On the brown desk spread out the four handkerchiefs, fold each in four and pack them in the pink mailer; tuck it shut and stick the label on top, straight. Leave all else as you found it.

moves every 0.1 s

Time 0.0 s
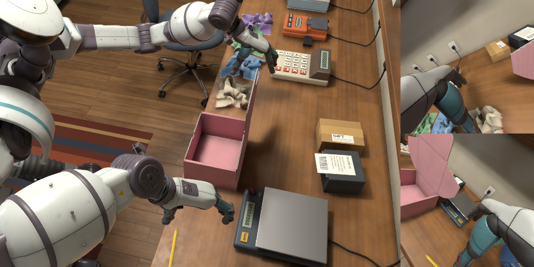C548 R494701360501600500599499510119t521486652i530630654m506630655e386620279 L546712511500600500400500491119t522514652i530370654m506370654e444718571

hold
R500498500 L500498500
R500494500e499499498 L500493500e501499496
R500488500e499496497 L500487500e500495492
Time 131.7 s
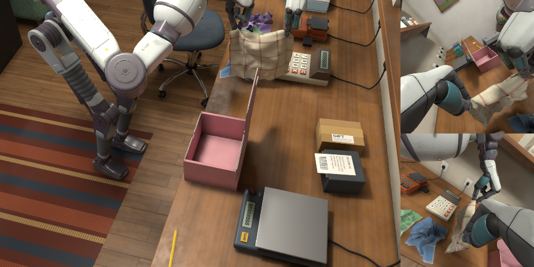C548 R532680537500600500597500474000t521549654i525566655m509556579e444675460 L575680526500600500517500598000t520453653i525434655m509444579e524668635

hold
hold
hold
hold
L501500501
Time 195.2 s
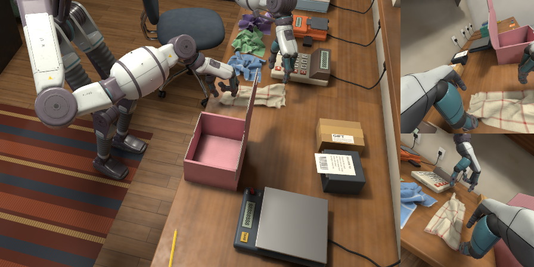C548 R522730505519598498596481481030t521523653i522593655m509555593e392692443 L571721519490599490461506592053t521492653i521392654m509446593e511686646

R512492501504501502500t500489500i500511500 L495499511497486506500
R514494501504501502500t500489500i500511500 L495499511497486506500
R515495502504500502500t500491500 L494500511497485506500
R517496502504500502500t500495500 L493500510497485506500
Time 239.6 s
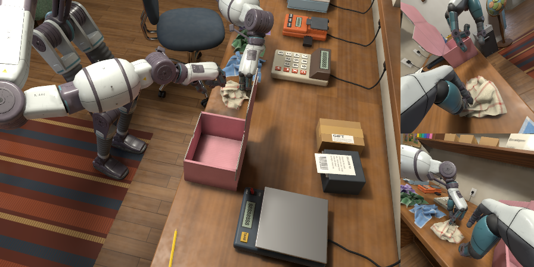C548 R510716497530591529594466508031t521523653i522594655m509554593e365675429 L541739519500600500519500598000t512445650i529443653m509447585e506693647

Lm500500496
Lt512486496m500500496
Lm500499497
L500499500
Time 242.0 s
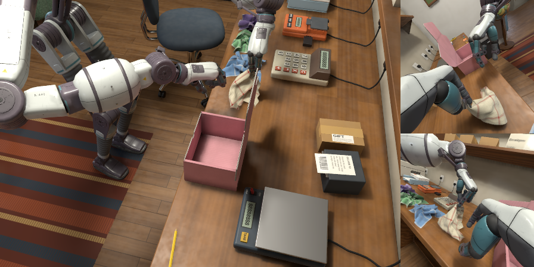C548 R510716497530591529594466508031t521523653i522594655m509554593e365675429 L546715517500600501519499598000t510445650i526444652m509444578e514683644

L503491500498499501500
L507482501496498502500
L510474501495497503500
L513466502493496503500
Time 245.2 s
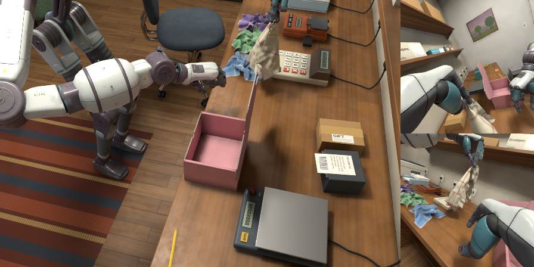C548 R510716497530591529594466508031t521523653i522594655m509554593e365675429 L558664519487589457492542590000t510446650i527444652m509444578e515679652

hold
hold
hold
hold
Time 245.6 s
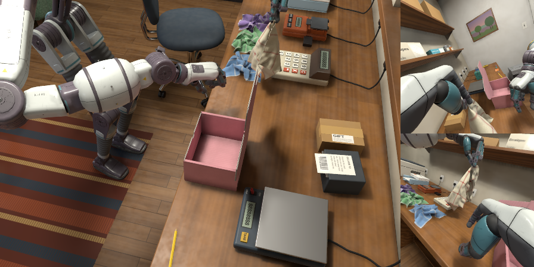C548 R510716497530591529594466508031t521523653i522594655m509554593e365675429 L558664519487589457492542590000t510446650i527444652m509444578e515679652

hold
hold
hold
hold
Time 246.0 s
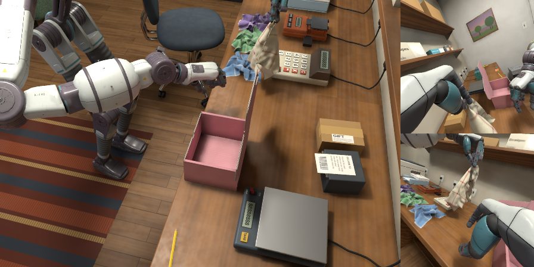C548 R510716497530591529594466508031t521523653i522594655m509554593e365675429 L558664519487589457492542590000t510446650i527444652m509444578e515679652

hold
hold
hold
hold
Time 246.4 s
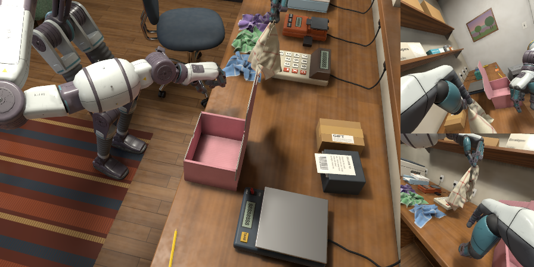C548 R510716497530591529594466508031t521523653i522594655m509554593e365675429 L558664519487589457492542590000t510446650i527444652m509444578e515679652

hold
hold
hold
hold
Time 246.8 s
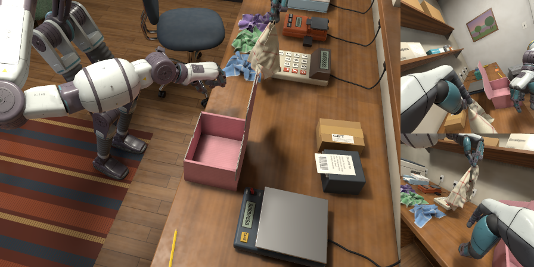C548 R510716497530591529594466508031t521523653i522594655m509554593e365675429 L558664519487589457492542590000t510446650i527444652m509444578e515679652

hold
hold
hold
hold
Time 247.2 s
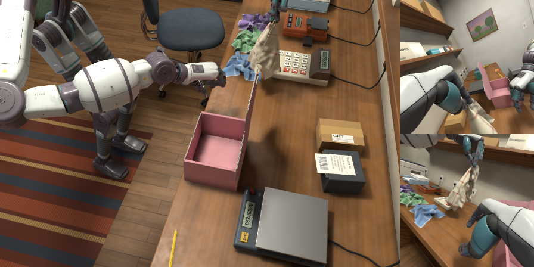C548 R510716497530591529594466508031t521523653i522594655m509554593e365675429 L558664519487589457492542590000t510446650i527444652m509444578e515679652

hold
hold
hold
hold
R501499500499498499500t500501500i500497500
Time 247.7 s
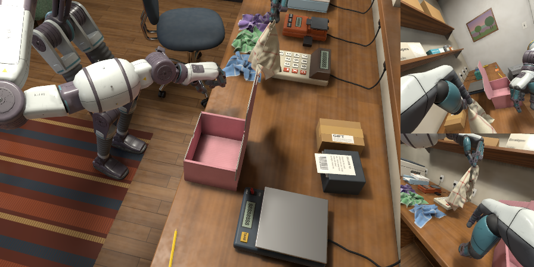C548 R510716497530591529594466508031t521523653i522594655m509554593e365675429 L558664519487589457492542590000t510446650i527444652m509444578e515679652

R501497501497497499500t500505500i500494500
R502494502495495498500i500493500
R503492503492493498500t500505500i500495500
R504489503490491497500t500501500
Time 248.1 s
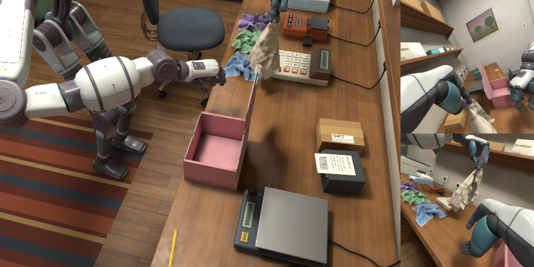C548 R511714497531592524592465517022t522527654i522587655m509554593e367672428 L558664519487589457492542590000t510446650i527444652m509444578e515679652

R505489504489489496500t500505499i501494499m500500499
R506489504488489496500t500503500i500499500m499500500
R506489504488489496500
R506489504488489496500m500500501e515486494
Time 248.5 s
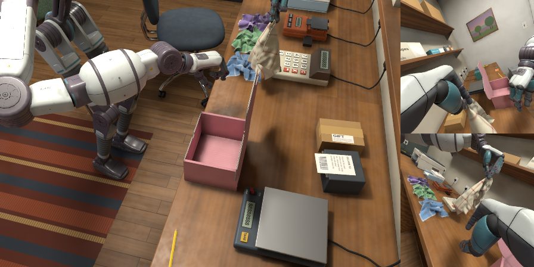C548 R513710498533593513586465538018t522531653i523584655m508554593e373668426 L558664519487589457492542590000t510446650i527444652m509444578e515679652

R506490504488489496500
R506491504488489496500
R506492504489489496500
R507492504489490496500
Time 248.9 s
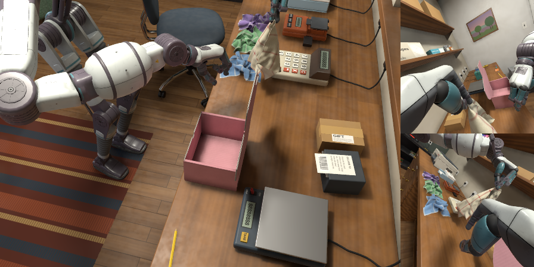C548 R516706500538593502576468557018t522531654i522585655m509554593e379663424 L558664519487589457492542590000t510446650i527444652m509444578e515679652

R507494504488490496500
R507495504489489495500
R507496504490489494500
R508496504491489492500
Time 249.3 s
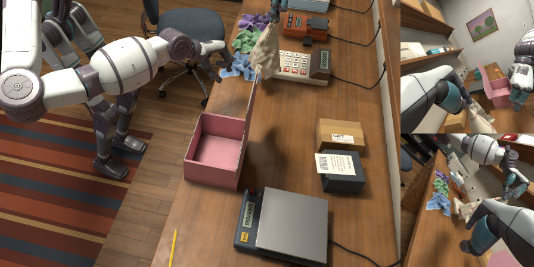C548 R519703501545589493564474572018t522531654i522585655m509554593e384660423 L558664519487589457492542590000t510446650i527444652m509444578e515679652

R508496504491489491500
R508496503491490491500
R508497504492490491500
R509498504492489491500
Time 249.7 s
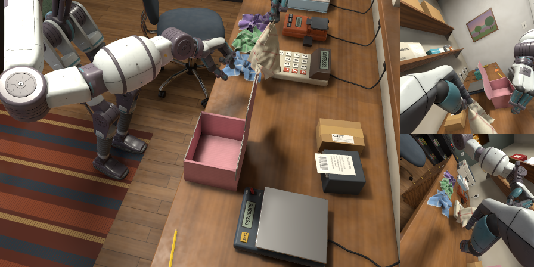C548 R523702502558581489548477584018t522531654i522585655m509554593e386659423 L558664519487589457492542590000t510446650i527444652m509444578e515679652

R510497503491489491500
R510498503491489491500
R510498504492489491500
R511498504492489491500
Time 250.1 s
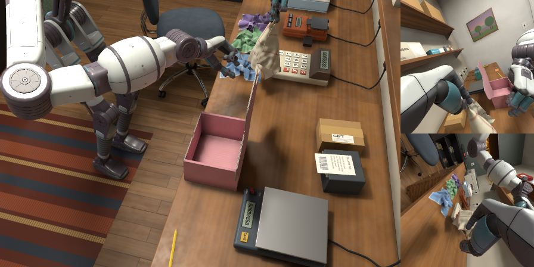C548 R528700504570571490531483594018t522531654i522585655m509554593e390656422 L558664519487589457492542590000t510446650i527444652m509444578e515679652

R512498503491489491500
R512500503491489491500
R512500503492490491500e513486498
R511500503493490492500e513486499
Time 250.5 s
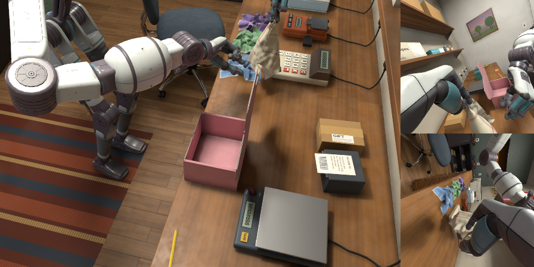C548 R534699505580560493514493599018t522531654i522585655m509554593e395651422 L558664519487589457492542590000t510446650i527444652m509444578e515679652

R509500503493491493500e511489500
R507500502495494495500e508493500
R504502502497497497500e506496500
Re503498500
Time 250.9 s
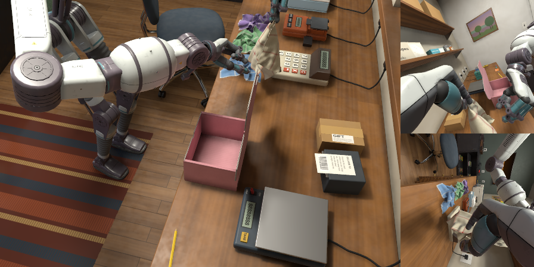C548 R537699507585553496505499600018t522531654i522585655m509554593e398647421 L558664519487589457492542590000t510446650i527444652m509444578e515679652

hold
hold
R500500500
hold
R500500500500499500500t500502500i500498500
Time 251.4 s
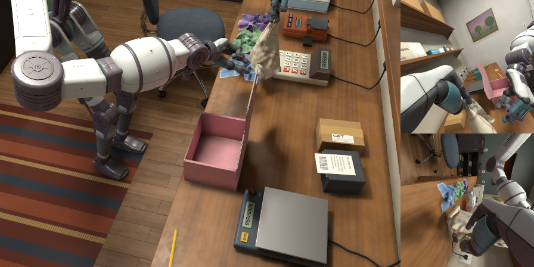C548 R537699507585553496505500600018t522531654i522585655m509554593e399647421 L558664519487589457492542590000t510446650i527444652m509444578e515679652

R502500500
R506500500t500506499i501493499m500500499
R510500500t499502500i500498500m500501500
R514500500t500504499i501495499m500500499
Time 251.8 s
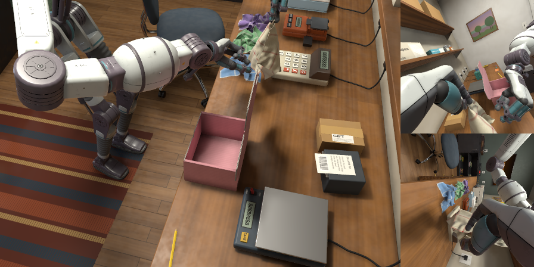C548 R539699507585553497504500600012t522535653i523580655m509554593e401647422 L558664519487589457492542590000t510446650i527444652m509444578e515679652

R516499501t500499500i500501500m500500501
R517499501500501501500t500499500
R516500501
R516500500
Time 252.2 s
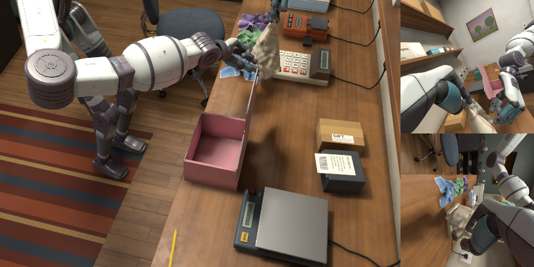C548 R546699507584553496505500600012t521535653i523581655m509554593e407647424 L558664519487589457492542590000t510445650i527445652m509444578e515679652

R514500501
R511500500
R506501501m500500499
R503500500
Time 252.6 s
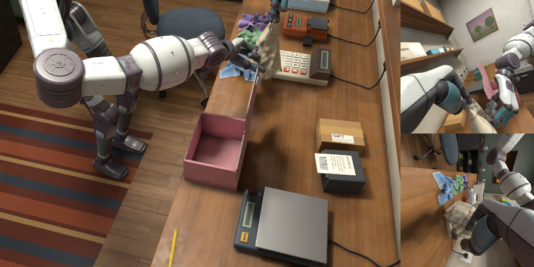C548 R551699507584554496505500600013t521535653i523581655m509554593e410648425 L558664519487589457492542590000t510445650i527445652m509444578e515679652

hold
hold
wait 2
R500500501t500503500i500498500
R500500503t500505500i500496500
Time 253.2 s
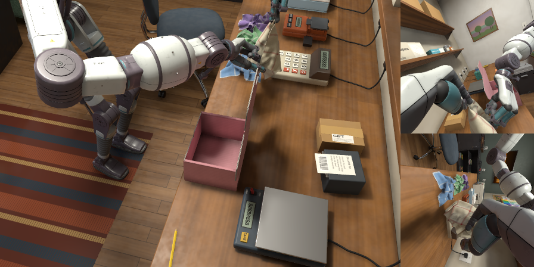C548 R551699507584553496505500600012t521535653i523581655m509554593e411648426 L558664519487589457492542590000t510445650i527445652m509444578e515679652

R500500503i500496500
R500500503t500504500i501495500
R500500503t500504500i501495500
R500500503t500504500i501495500
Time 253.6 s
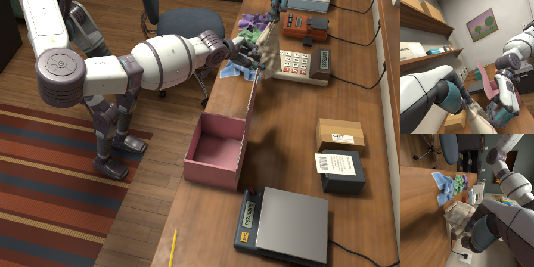C548 R551699509584553496505500600003t522541653i524575655m509554593e411648426 L558664519487589457492542590000t510445650i527445652m509444578e515679652

R500500503t500504500i500496500
R500500503t500504500i500496500
Rt499504500i500495500
Rt500504500i501495500
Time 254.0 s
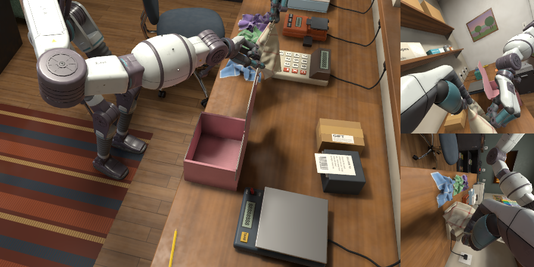C548 R551699510584553496505500600000t522546653i524569655m509554593e412649426 L558664519487589457492542590000t510445650i527445652m509444578e515679652

Rt500504500i501495500
Rt500504500i501495499
Rt500505500i501494499
Ri500497499
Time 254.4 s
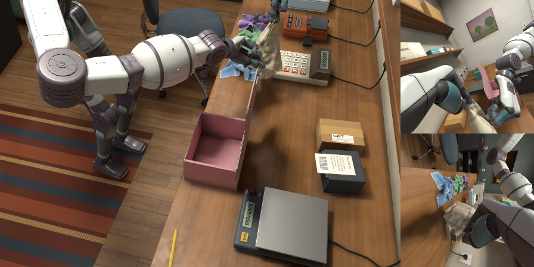C548 R551699510584553496505500600000t521547654i525567656m509554593e412649426 L558664519487589457492542590000t510445650i527445652m509444578e515679652

Rt501509497i501491497m500500499
Rt502516494i503483494m500500496
Rt502521492i504477491
Rm500500496
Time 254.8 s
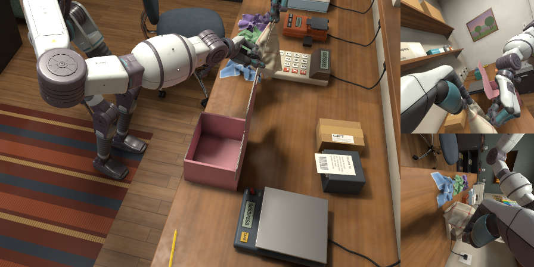C548 R551699510584553496505500600000t522548654i527566656m509554589e412649426 L558664519487589457492542590000t510445650i527445652m509444578e515679652

Rm500500496
Rm500500496
Rm500500496
Rm500500496
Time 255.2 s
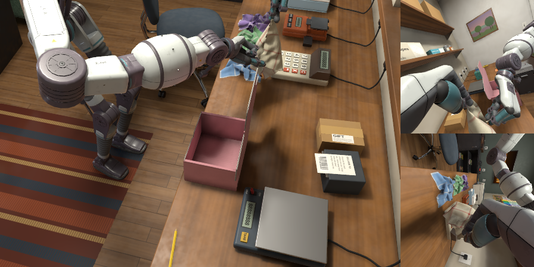C548 R551699510584553496505500600000t517552652i529562654m509554584e412649426 L558664519487589457492542590000t511442649i528451650m509444578e515679652

Rm500500496
Rm500500496
Rm500501497
hold
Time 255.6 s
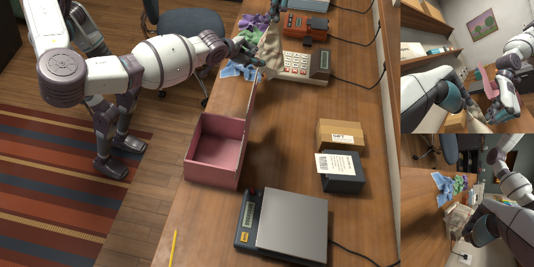C548 R551699510584553496505500600000t516553652i529561654m509555579e412649426 L558664519487589457492542590000t511442649i528451650m509444578e515679652

hold
R498499500
R495497501
R491493502
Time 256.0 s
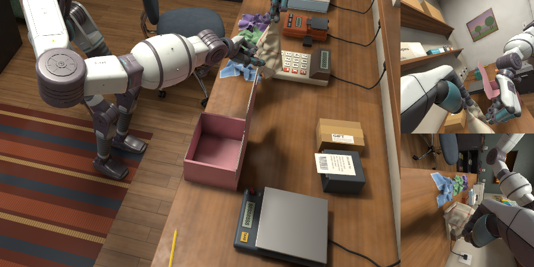C548 R550698510584553496505500600000t516553652i529561654m509555579e411648426 L558664519487589457492542590000t511442649i528451650m509444578e515679652

R488490503
R485487504500500499500
R483485505
R484486504
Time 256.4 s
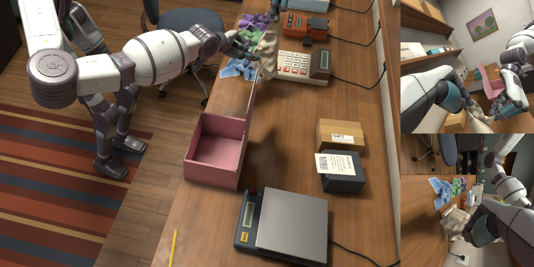C548 R544693511585553496505500600000t516553652i529561654m509555579e406648424 L558664519487589457492542590000t511442649i528451650m509444578e515679652

R487488503
R491492503
R494495501
hold
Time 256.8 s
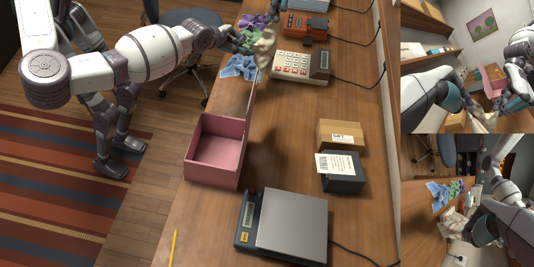C548 R540690512585553496505500600000t516553652i529561654m509555579e403647423 L558664519487589457492542590000t511442649i528451650m509444578e515679652

R499499500
hold
hold
hold
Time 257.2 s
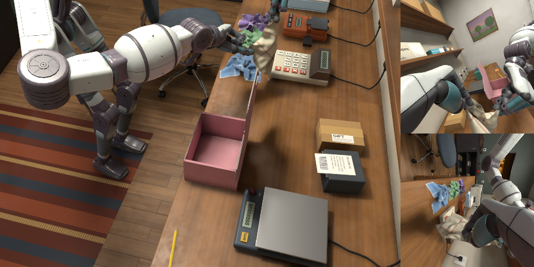C548 R540689512585553496505500600000t516553652i529561654m509555579e403647423 L558664519487589457492542590000t511442649i528451650m509444578e515679652

hold
hold
hold
hold
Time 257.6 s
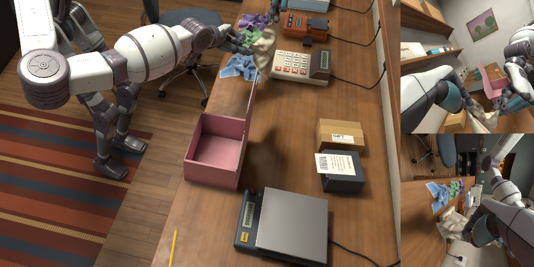C548 R540689512585553496505500600000t516553652i529561654m509555579e403647423 L558664519487589457492542590000t511442649i528451650m509444578e515679652

hold
hold
hold
hold
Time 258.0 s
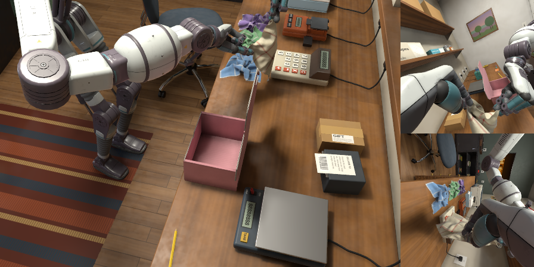C548 R540689512585553496505500600000t516553652i529561654m509555579e403647423 L558664519487589457492542590000t511442649i528451650m509444578e515679652

hold
hold
hold
hold
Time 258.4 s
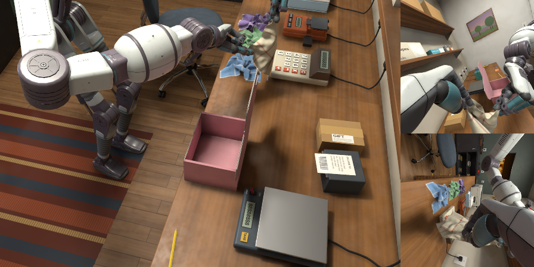C548 R540689512585553496505500600000t516553652i529561654m509555579e403647423 L558664519487589457492542590000t511442649i528451650m509444578e515679652

hold
R500497500
R500493500500501501500 L501501500
R499486500500502503500
R498480500500503504500 L502502500
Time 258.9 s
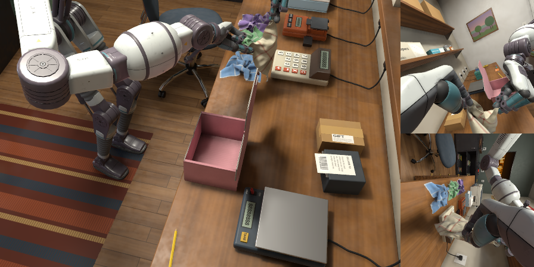C548 R539686512584554495506500600000t516553652i529561654m509555579e403646422 L559664519487589457492542590000t511442649i528451650m509444578e515679652

R497474500500504504500e503486497 L502502500
R497471499501504504500 L502503500
R498469499501504505500 L502503500
R498469499500504505500 L503503500
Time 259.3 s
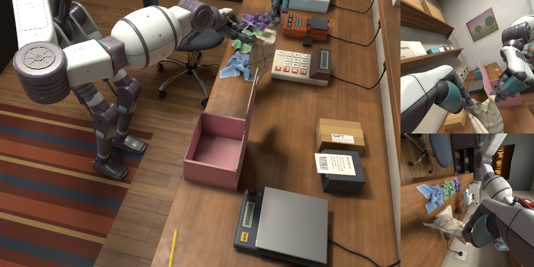C548 R538675512580559491512500599000t515553652i529561654m509555579e405640421 L560665519487589457492542590000t511442649i528451650m509444578e515679652

R498473500500504505500 L503503500
R498477500500503504500 L502502500
R498484500501502503500 L501502500
R499489499 L501501500i501506497
